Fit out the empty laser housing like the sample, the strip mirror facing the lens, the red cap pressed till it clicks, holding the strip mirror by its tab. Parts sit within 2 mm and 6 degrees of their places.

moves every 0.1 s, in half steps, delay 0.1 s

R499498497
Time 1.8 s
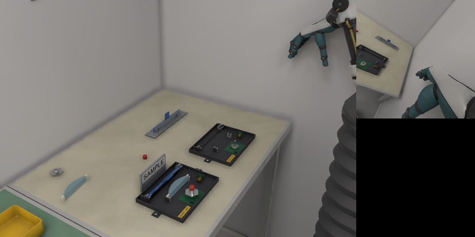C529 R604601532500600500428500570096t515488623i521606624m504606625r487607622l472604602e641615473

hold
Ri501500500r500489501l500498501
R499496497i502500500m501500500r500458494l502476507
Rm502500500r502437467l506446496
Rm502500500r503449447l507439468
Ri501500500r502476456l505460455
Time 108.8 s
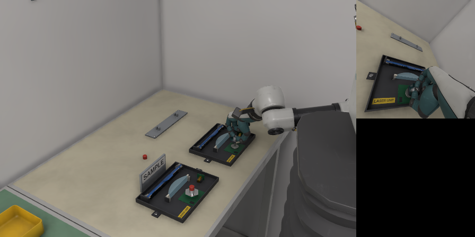C529 R545660503496600505451494587002t518534606i519558608m506545563r490543556l478542551e636603458

R496506499
R499506497
hold
R498500499
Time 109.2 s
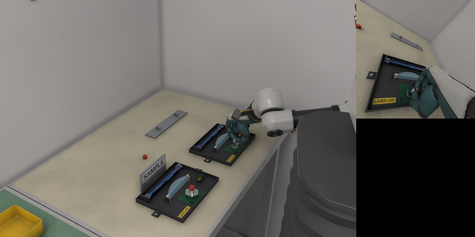C529 R545661503496600505451494587002t518534606i519557608m506545563r490543556l478542551e636604457

hold
hold
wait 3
R499502497499498502500
R499508497
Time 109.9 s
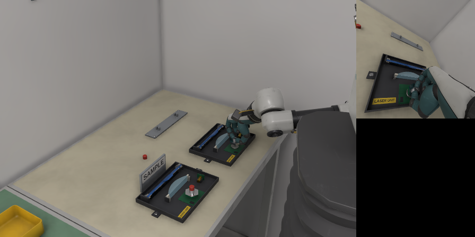C529 R545661503496600505450494586002t518534606i519557608m506545563r490543556l478542551e636603457

R498510499499498502500
R496510499
R499510497
R499508497
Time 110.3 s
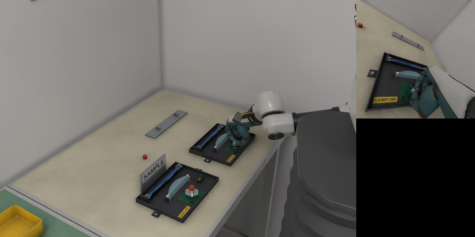C529 R545664503495600504449494586002t518534606i519557608m506545563r490543556l478542551e636604456

R496504499
R496502499t500502499i501496497
Rt500501500i500499499
Rt500499500i500501500
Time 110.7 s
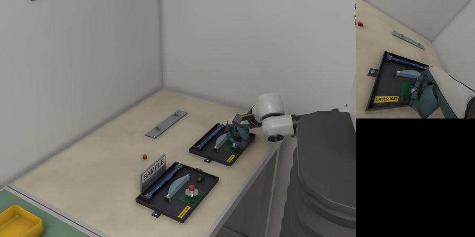C529 R545665503495600504449494586003t518534606i518558608m506545563r490543556l478542551e636604456

Rt500496501i499503500
Rt500494502i499505500
Rt500493501i499508500m500499505r500498504l500498504
Rt500493501i500505500m500499506r500499504l500499503
Rt500494501m500500506r500498507l501498506
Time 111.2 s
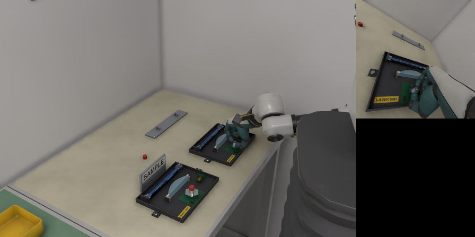C529 R544665503495600504449494586011t518529606i517565608m506544565r490542558l478541553e635604456

Rm500500506r500500504l501500503
R501494498t500499501m500500506r500499506l501499505
R499486497500498500500t500502500i500497499m500499504r500499503
R494472498t500506498i500495498m500500498r500500499l500500499
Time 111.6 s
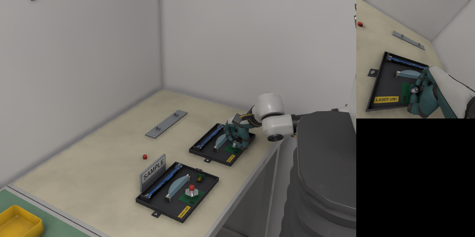C529 R545664503495600504449494586015t518525607i518566608m506544573r490541564l479540558e636604456

R489460496502496501500m500500497r500500497l501500497
R473464492509490505500t500501500i500502501m500500501r500500501l500500501
R456474488517484507500m500500502r500500502
R446482485521480513500m500500502r500500502l500500502
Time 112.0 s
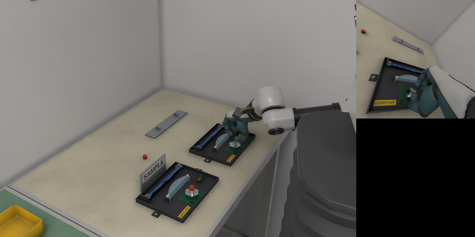C529 R542658502493600507446491584007t518530605i518562607m506543571r490540563l479539557e636603458

R440486483524478516500m500500501r500500501l500500501
R435492481521476513500m500500501
R424492482516472509500
R419492483509470505500
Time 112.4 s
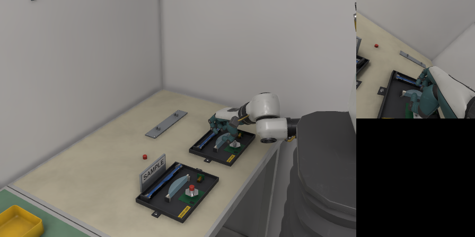C529 R527655499481596521434471569011t518528606i518565608m506543574r490540566l478539560e628611447

R421494486506470502500
R423496484504472499500
R425498485504472499500
R425498485503472499500
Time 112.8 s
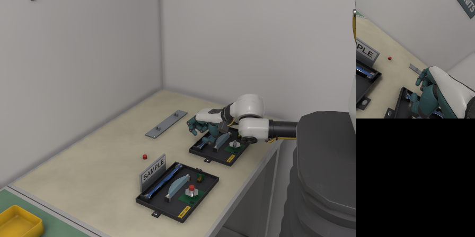C529 R513655497476595521422468554011t518528606i518565608m506543574r490540566l478539560e618615446

R427500485503472497500
R425500485505472497500
R427504485505474497500
R427504485502474494500
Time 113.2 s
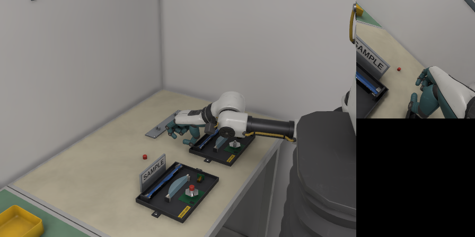C529 R496655494473595518412468536011t518528606i518565608m506543574r490540566l478539560e604617445

R429506486498474487500
R437506488491478481500
R444506491487480475500
R454506494487482475500
